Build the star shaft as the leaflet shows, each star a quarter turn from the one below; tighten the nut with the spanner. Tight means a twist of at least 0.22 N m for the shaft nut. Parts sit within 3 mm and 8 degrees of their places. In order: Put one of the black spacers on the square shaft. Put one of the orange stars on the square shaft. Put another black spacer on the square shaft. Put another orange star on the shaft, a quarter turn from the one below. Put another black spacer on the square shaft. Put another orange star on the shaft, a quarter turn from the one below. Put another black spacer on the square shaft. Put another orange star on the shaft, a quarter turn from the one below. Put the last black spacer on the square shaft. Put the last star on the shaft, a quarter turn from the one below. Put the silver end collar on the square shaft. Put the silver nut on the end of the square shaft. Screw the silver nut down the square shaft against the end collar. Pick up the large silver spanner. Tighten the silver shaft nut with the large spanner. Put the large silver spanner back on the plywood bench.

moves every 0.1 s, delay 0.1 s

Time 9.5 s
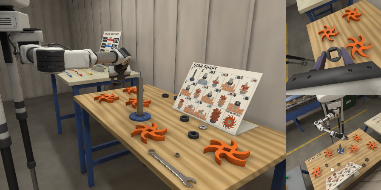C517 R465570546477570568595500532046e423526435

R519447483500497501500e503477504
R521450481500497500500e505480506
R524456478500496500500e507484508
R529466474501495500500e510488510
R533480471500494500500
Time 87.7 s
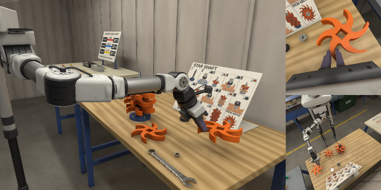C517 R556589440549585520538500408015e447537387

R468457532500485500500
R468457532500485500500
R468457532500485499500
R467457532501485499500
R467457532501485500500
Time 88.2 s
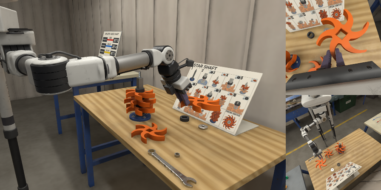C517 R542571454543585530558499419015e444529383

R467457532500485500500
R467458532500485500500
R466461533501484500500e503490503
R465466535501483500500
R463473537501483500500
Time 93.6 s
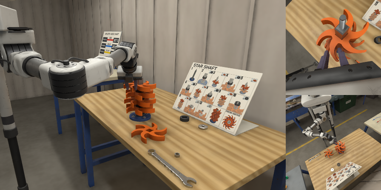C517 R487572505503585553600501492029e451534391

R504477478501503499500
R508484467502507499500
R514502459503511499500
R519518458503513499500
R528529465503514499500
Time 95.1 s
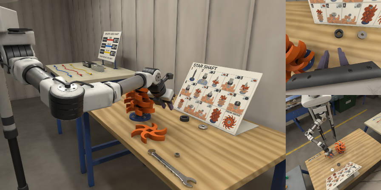C517 R533592491539576552580500440029e449550393

R529515515502509498500
R516508509
hold
hold
R500499500
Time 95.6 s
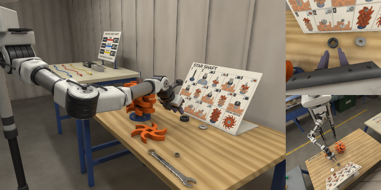C517 R546599497547574548572500431029e456554403

hold
R502502502500500500537
R505506506
R508510509
R509511509
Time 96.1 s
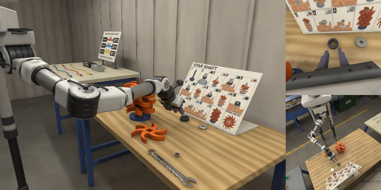C517 R547601498547574548572500431029e456554404

R508511509
R508510509
R508510510
R509510509
R508510509500501500500
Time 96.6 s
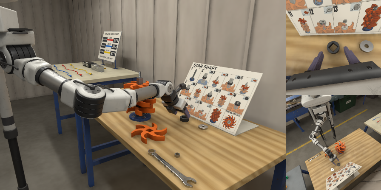C517 R551606503547574548572500431066e459556410

R508509509
R508509509
R509509509
R507508507
hold
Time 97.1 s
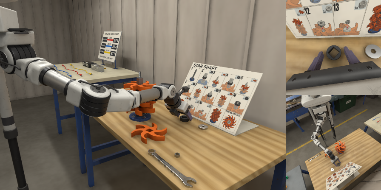C517 R556611508547574548571500430066e462558418

R501501501500500500500
hold
hold
R500500500500500500469
hold
hold
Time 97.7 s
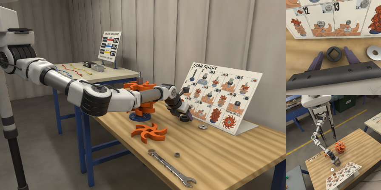C517 R556611508547574548571500430056e463558418

hold
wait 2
R500497500
R499485500
R497471500500499500500
R493458501500497500500
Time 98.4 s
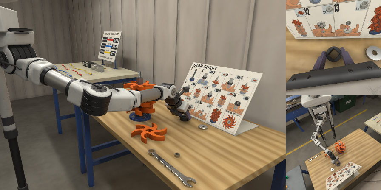C517 R556608508547574548571500430047e463555417

R487451503500495500500
R481447504500493500500
R476445505500492501500
R473445505500490501500
R472445505500490500500
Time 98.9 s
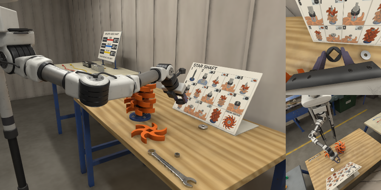C517 R549586509543574552577500436047e463546411

R472445505500490500500
R471445506500490500500
R471445506500490500500
R470447506500490500500
R465454506500488501500
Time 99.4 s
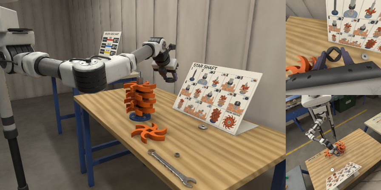C517 R534558512534574558587499450047e462534406

R458463507500486501500
R452478509501484500500
R449490509501483500500
R448501509500482500500
R451506508500483500500
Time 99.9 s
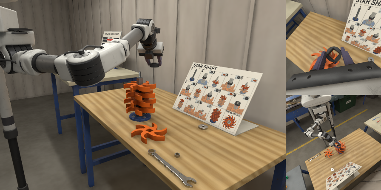C517 R511543516517574565597500475047e460529402

R463513507500487501500
R477519504500492501500
R490525502
R497527500
R500519500
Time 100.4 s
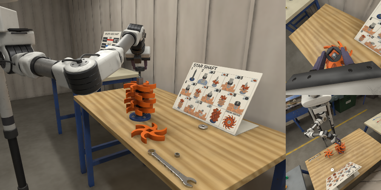C517 R497551518506574566600500491047e458536400

R501510500
hold
hold
hold
R500503500
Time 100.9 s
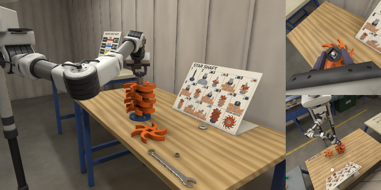C517 R497555518506574567600500490047e458538400

R499507500
R499509500
R500509500
R500514500
R500519500e498515502
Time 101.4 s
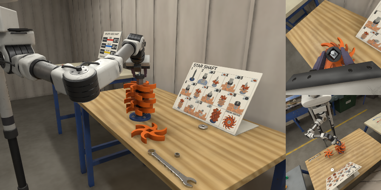C517 R497559518506574567600500490047e457540400

R500519500e498514502
R500514500
R500507500
R500503500
hold
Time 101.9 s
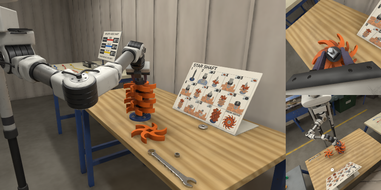C517 R497565519506574567600500490047e456544400

hold
hold
R500500500500499500519
hold
hold
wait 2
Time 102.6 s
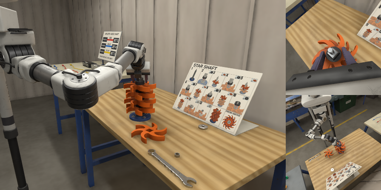C517 R497565519506574567600500491062e456545400

hold
R499496495
R498490485
R498485474500501500500
R498484466499502500500
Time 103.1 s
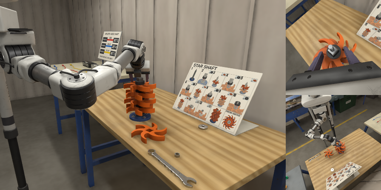C517 R497563515506574567600500491066e455544398

R497491459499505501500
R496501454498508501500
R496513450498512501500
R496521450497515501500
R496527455496517501500
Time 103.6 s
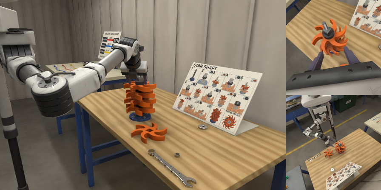C517 R495564491516576563597501475066e438545381

R496530463496518501500
R497531472496519502500
R497531480496519502500
R497531483496519502500
R496531482496519502500
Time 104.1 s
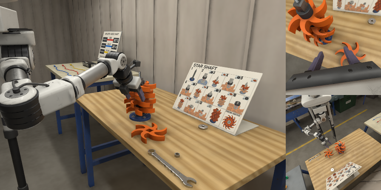C517 R493578478531580551586500448066e426548374

R495531478496519503500
R493530474497519503500
R493527473497517503500
R494522476498514502500
R496515484498509502500
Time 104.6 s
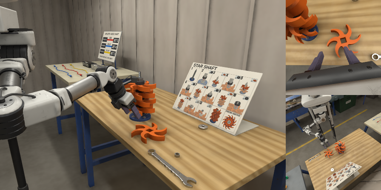C517 R490592466541584536565501424066e416553371

hold
R500502498
hold
hold
R502505502500500500463
R504511504
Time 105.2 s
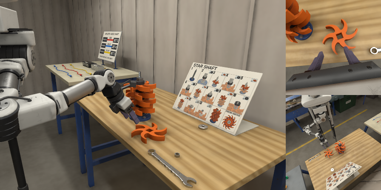C517 R489595463541585532561500421066e413554370

R505515505
R504514505
R504514505500500499500e502512506
R504514505
R504515504
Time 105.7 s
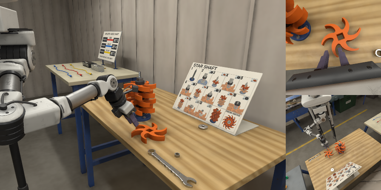C517 R491601465542585532561500421029e415558372

R503514503
R502515501
R501515501500501500500
R501515500
R500513500
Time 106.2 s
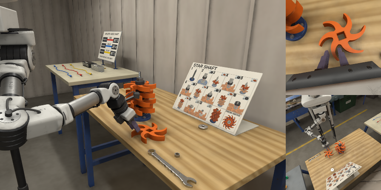C517 R493609467542585532561500421029e415562374

R500508499
R499504500
hold
hold
hold
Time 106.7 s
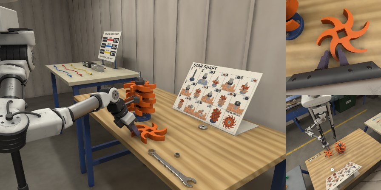C517 R493612467542585532560500420029e414564375

R500500500500500500471
hold
hold
hold
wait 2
R501492500
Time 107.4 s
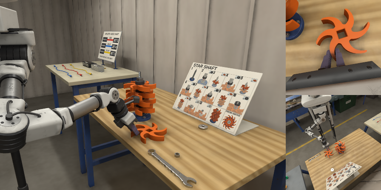C517 R493612467542585532560500420015e414564375

R501479500
R501463501500499499500
R500452501
R500445502500499499500
R501441502500498500500
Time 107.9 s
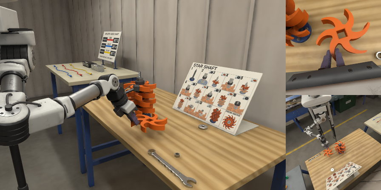C517 R493595467542585532561500421015e418555373

R501439502
R500439502500498499500
R500440503501497499500
R500440504501496500500
R501442507500493500500
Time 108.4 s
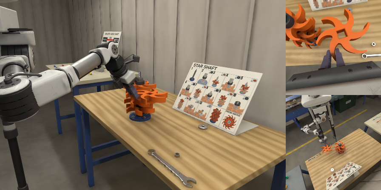C517 R493565468540585534565500424015e426539372

R501444510500490499500
R501452515500485499500
R501463518501482499500
R501478519501480500500e520497514
R501489519501480500500e519505514
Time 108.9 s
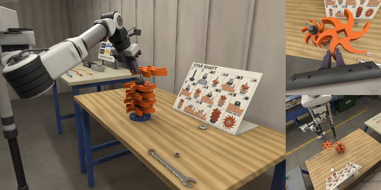C517 R493544474532585542580500440015e433529375

R500497520500480499500
R500500520500480499500
R500502519500479499500
R501502518501479499500
R500502518501480499500
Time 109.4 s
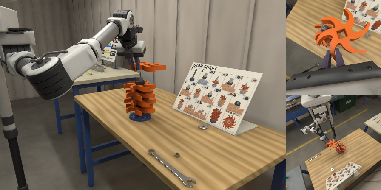C517 R494543484515585551596500472015e442531382

R500502519500480500500
R500501519500480500500
R500502519500480500500
R500502518501480499500
R500502518501479499500
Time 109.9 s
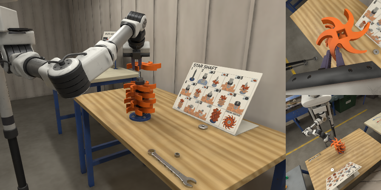C517 R494544493496585553600500507015e452533391

R500501517501479499500
R500501517500480500500
R500505514500484500500
R500511510500489500500
R500519505501494500500
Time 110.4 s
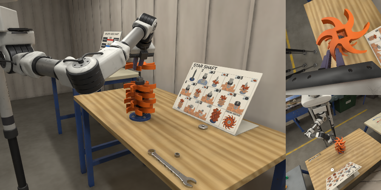C517 R494547502479585549592500540015e461534404

R500524502
R500523500
R501514500
R500505499
hold
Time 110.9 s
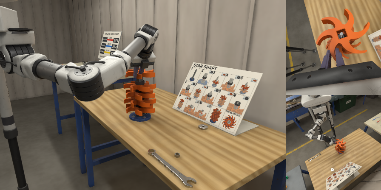C517 R494556502477584549591500542015e460539404

R500500499
hold
R500500500500500500500
R500499500
hold
R500501500500499500500
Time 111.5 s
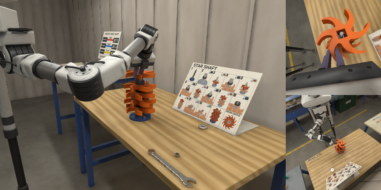C517 R494556502477585548591500542015e460539403

R500505500500498500500
R500507500500497500500
R501507500
R500506500
R500507500
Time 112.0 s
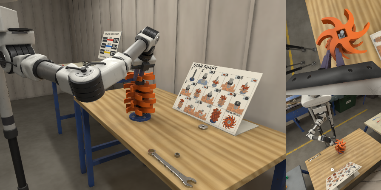C517 R494559502476585547589500545015e460541404

R500507500
R500507500
R500505500
hold
hold
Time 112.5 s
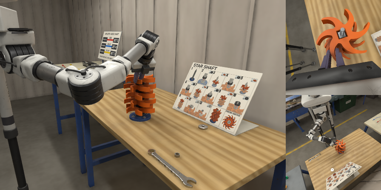C517 R494562502476585547589500545015e459542404

hold
R500500500500500500514
hold
hold
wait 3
R501494499
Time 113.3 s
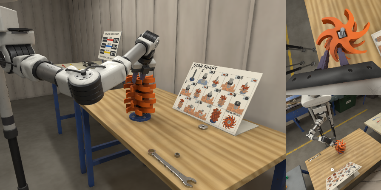C517 R494562502476585547589500545029e459542404

R503483495
R507477487500504500500
R513482477501509500500
R520497469502514500500
R524515466503517501500
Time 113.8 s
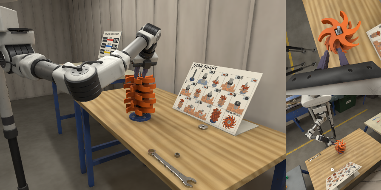C517 R498555496480585549593500538029e458539401

R527527467503518501500
R531532470503519501500
R536532474503520500500
R541532478503520500500
R545531482503519500500
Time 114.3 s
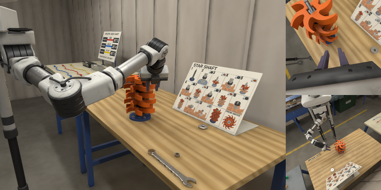C517 R515570480498581559600500503029e448549392

R548531484503519500500
R549531487503519499500
R550531490503519499500
R551530494503518499500
R552529497502518499500
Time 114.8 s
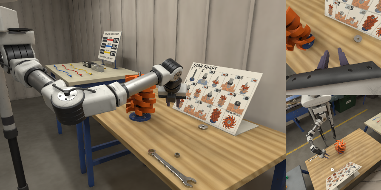C517 R537583474516578561597501474029e449554395

R552529500502518498500
R552528503502518498500
R547525504502516498500
R538520504502513498500
R525513503501509499500
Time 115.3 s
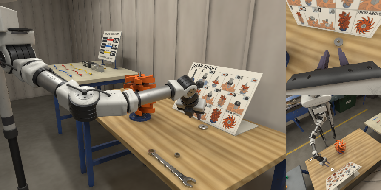C517 R562597474534575557585500448029e457557407

R512506502
R504500502500501499500
hold
hold
R503503504500500500533
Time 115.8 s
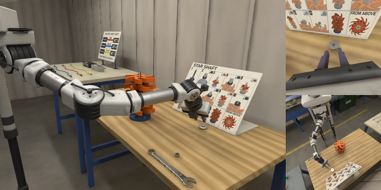C517 R566599474538574555583500444029e459557411

R506507508
R508509512
R507509512
R507509511
R507509511
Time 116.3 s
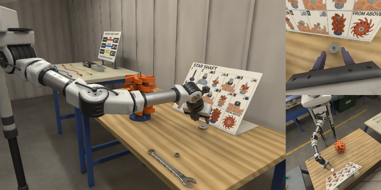C517 R569603479538574555583500444056e461557416

R507509511
R507509511
R506511509
R505513507
R503514505
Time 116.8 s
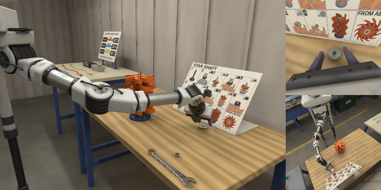C517 R573608484538574555583500444062e464557423

R502512503
R501508501
hold
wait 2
R500500500500500500460
R500500500500500500460
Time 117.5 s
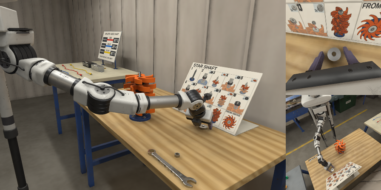C517 R574612485538574555583500444062e465559427

R500500500500500500460
R500500500500500500460
R500500500500500500460
R500500500500500500490
R500492500500500500490
R499479501500499500490
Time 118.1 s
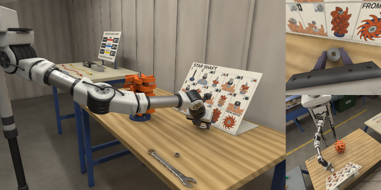C517 R574612485538574555583500444042e465559427

R494464503
R486455506500497500500e497491480
R477452510500495500500
R469452514500493500500
R464454517500492500500
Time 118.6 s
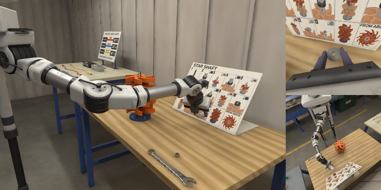C517 R567593488536574557585499447042e463554416

R461455518501492500500
R461455517501492500500
R461455517500492500500
R461454518500492500500
R461454518500492501500
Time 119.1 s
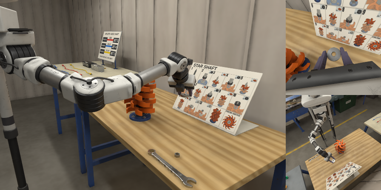C517 R548571496528574560591499459042e460547407

R461454517501492501500
R461455517500492501500
R460458518500491500500
R457462520500491500500
R455472520501491500500
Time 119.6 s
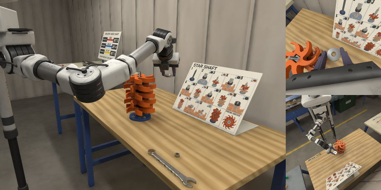C517 R528550505519575563596499471042e460538404

R453482521501490500500
R453493521501490500500
R453500521500490501500
R458505518500491501500
R465507515500493500500
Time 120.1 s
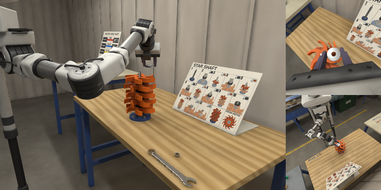C517 R508544514510574566599499485042e460538404

R477507510500496500500
R489505505
R498503501
hold
hold
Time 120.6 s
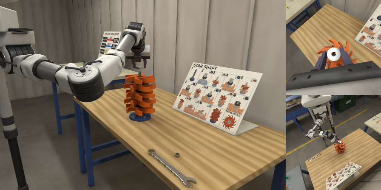C517 R497547518506575566600500492042e460540404

hold
R499503500
R499507500
R499508500
R500507500
R500507500
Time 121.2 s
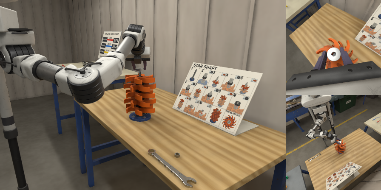C517 R497549518505575566600500492042e460541403

R500507500
R500509500
R500511500e498511501
R500513500e497512500
R500512500
